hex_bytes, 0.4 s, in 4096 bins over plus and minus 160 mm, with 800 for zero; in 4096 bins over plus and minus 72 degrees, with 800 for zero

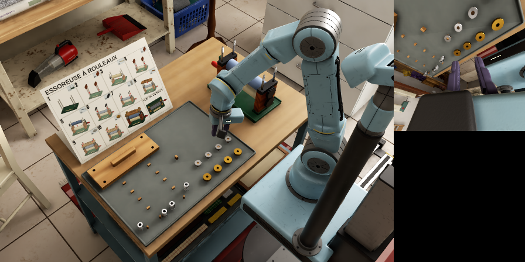R 65 1007 800, -12 99 -11, 97 14 21, 27. Base. Camera 1168, 0 78 62, 100 0 0

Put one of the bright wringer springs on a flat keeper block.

5784E3A0A78C82D65DA1A800800800
